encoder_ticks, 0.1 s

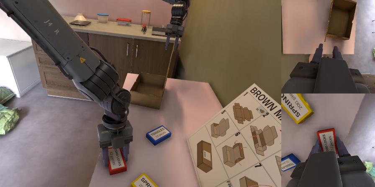R joints -25 45 -22 83 -23 -38 118, 187 -442 17, 7 -12 -99, -87 -50 0, 51. L joints 5 46 -31 107 -71 -23 19, 309 183 214, -4 -47 -88, -100 4 3, 36. Torso joints 699. Base. Camera 281 -773 474, -10 85 -52, 98 17 10
1763,2563,1793,2994,1787,1618,3385,51,2100,2566,1695,3263,1239,1791,2269,36,699,0,0,2048

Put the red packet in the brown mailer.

1736,2584,1817,3043,1765,1601,3412,47,2100,2565,1694,3262,1240,1790,2268,36,700,0,0,2048
